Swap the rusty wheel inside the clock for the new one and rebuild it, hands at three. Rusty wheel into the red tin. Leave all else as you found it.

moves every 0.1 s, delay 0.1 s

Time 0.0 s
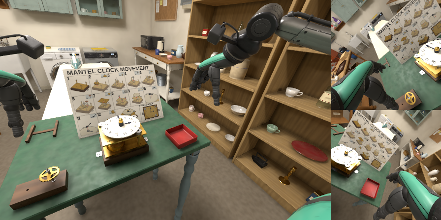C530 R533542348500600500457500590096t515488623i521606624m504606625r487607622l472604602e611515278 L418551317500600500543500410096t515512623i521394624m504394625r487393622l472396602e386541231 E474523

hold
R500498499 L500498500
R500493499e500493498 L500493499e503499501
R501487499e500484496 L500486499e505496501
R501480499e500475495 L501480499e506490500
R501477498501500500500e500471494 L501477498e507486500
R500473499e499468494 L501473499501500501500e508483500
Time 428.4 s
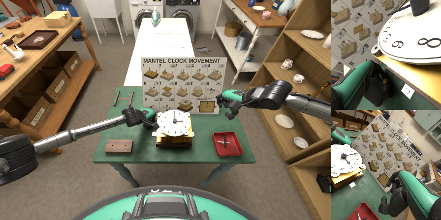C551 R559612334500600500466499594017t517524607i517570608m506543575r490540566l479539560e623547249 L480656347500600500458500409004t517468607i519441608m506456575r490460566l479461560e408577274 E500552

Lt500497498i500503498m500500497r500500497l500500497
Lm500500497
Lt501496499i501504499m500500497r500500497
Lm500500497r500500497l501499498
Lm500500497l501499498
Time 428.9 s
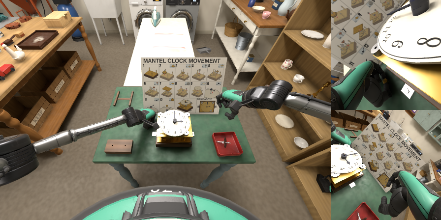C551 R559612334500600500466499594017t517524607i517570608m506543575r490540566l479539560e623547249 L480656347500600500458500409003t518467606i519442607m507456571r490460563l479461557e408577274 E500552

Lm500500497r500500497l501499498
Li500504499m500500497r500500497l500500498
L500497499
L500491499m500500497r500499498l500500498
L500479500e491490504
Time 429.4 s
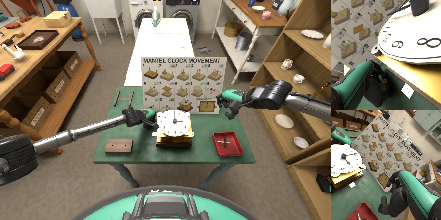C551 R559612334500600500466499594017t517524607i517570608m506543575r490540566l479539560e623547249 L480655347500600500458500409003t518467606i518442608m507456567r490460559l479460554e407576274 E500552

L500467501
L503455499i501504498m500499498r499499499l500499499
L506446497
L514444493
L523448488r500499499e500487510
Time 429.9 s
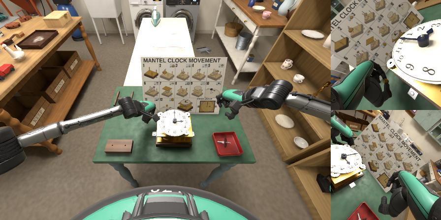C551 R559612334500600500466499594017t517524607i517570608m506543575r490540566l479539560e623547249 L482635346500600501458501409003t518467606i519442608m507455563r490459557l478459552e402569276 E500552

L534457483e510493514
L544469478e520501516
L549480475e527507515
L548484476
L537491481
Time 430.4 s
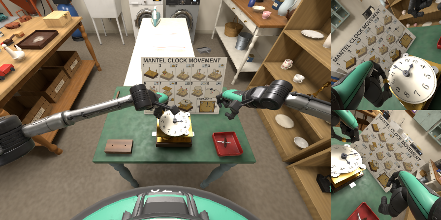C551 R559612334500600500466500594017t517524607i517570608m506543575r490540566l479539560e623547249 L503617335500600500458500409003t518467606i519442608m507455563r490458557l478459552e411569283 E500552

L522505488
L509511495
hold
L500501500
hold
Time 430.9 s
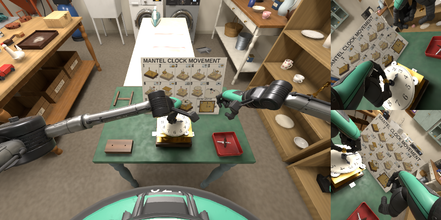C551 R559612334500600500466500594017t517524607i517570608m506543575r490540566l479539560e623547249 L509619332500600500458500409003t518467606i519442608m507455563r490458557l478459552e416572284 E500552

hold
hold
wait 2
L500502500
L500504499
L500505499
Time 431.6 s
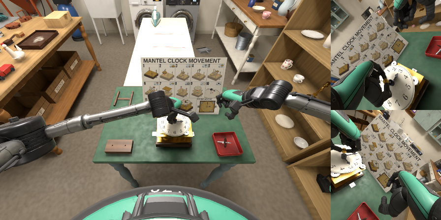C551 R559612334500600500466499594017t517524607i517570608m506543575r490540566l479539560e623547249 L509620332500600500458500409003t518467606i519442608m507455563r490458557l478459552e416572284 E500552

L500505499
L500505500
L500505500
hold
hold
